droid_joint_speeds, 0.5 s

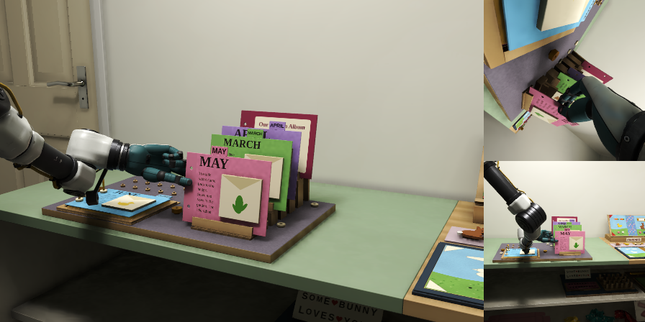R joints -27 39 83 -47 -63 25, 223 -647 111, -34 -93 -17, 93 -30 -21, 0, tips 15 41 124, 24 52 126, 7 52 125, -10 41 58, -21 40 53. Torso joints 432. Base. Camera -801 -975 400, 95 20 -23, 20 -98 -1

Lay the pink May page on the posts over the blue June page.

[-0.03, 0.05, 0.10, 0.07, -0.06, -0.05, 1.00, 0.000, 0.000, 0.000, 0.000, 0.000, 0.000, 0.000, 0.000, 0.000, -0.001, 0.002, -0.001, -0.001, 0.002, -0.001, 0.000, 0.000, 0.000, 0.000]
